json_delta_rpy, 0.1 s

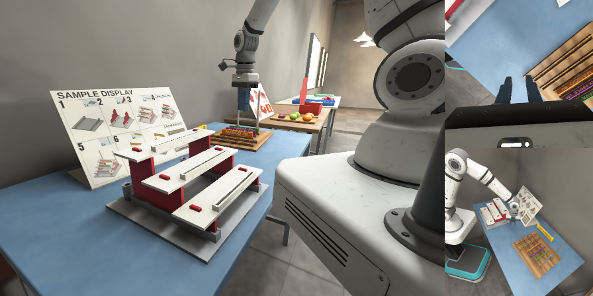R 548 112 999, 0 0 -100, 99 17 0, 25. Base. Camera -172 414 1100, 91 -28 -32, -29 -96 1

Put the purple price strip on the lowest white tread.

{"base": {"forward": 6.6, "left": 2.2, "turn_left": -2.9}}
